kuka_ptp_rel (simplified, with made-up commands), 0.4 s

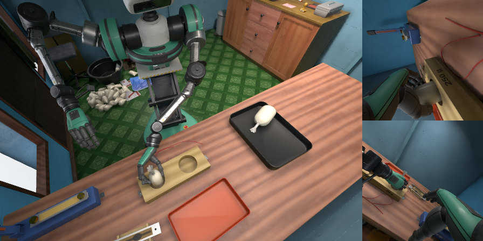R joints 16 122 -33 122 51 2 59, 482 -369 212, 32 13 -94, 91 24 34, 96, tips 15 -12 123, 21 106 124, 4 106 125, -13 107 122, -28 104 102. L joints 73 -10 -87 45 11 -30 -5, 681 -172 79, 83 20 -53, -21 98 4, 47, tips 15 -9 124, 21 -71 125, 5 -70 125, -12 -68 121, -28 -90 109. Torso joints 236. Base. Camera 947 -85 796, -59 12 -80, 28 96 -5

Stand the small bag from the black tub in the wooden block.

R: PTP_REL {A1 -0.19, A2 -0.02, A3 0.15, A4 -0.10, A5 0.01, A6 0.02, A7 0.03}
L: PTP_REL {A1 -0.80, A2 -0.99, A3 0.00, A4 -2.28, A5 -1.16, A6 1.39, A7 0.56}
L: GRIP(32.0)
